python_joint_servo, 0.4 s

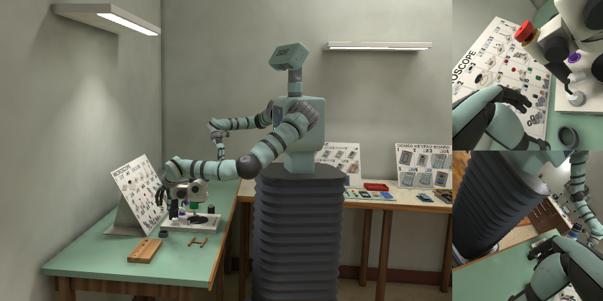R joints 2 74 -8 110 138 -98 -52, 305 -357 221, 0 0 -100, -17 99 0, 59, tips 12 -10 103, 12 88 104, 5 37 62. L joints 47 33 -41 67 85 -62 -16, 574 150 131, 5 3 -100, -57 82 0, 56, tips 12 -5 105, 20 -74 105, 5 -74 106. Torso joints 335. Base. Camera 461 1665 631, -9 -98 -17, -100 9 2
right.servo_j([0.042, 1.291, -0.137, 1.911, 2.412, -1.703, -0.905])
right.gripper.move(0.059)
right.move_thumb(0.012, -0.010, 0.103)
right.move_index(0.012, 0.088, 0.104)
right.move_middle(0.005, 0.037, 0.062)
left.servo_j([0.813, 0.575, -0.716, 1.174, 1.482, -1.080, -0.272])
left.gripper.move(0.056)
left.move_thumb(0.012, -0.005, 0.105)
left.move_index(0.020, -0.074, 0.105)
left.move_middle(0.005, -0.074, 0.106)
torso.move(0.335)
base.move(0.000, 0.000, 0.000)

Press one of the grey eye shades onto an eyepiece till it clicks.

right.move_middle(0.005, 0.038, 0.063)
left.servo_j([0.768, 0.473, -0.724, 1.001, 1.310, -0.896, -0.156])
left.gripper.move(0.057)
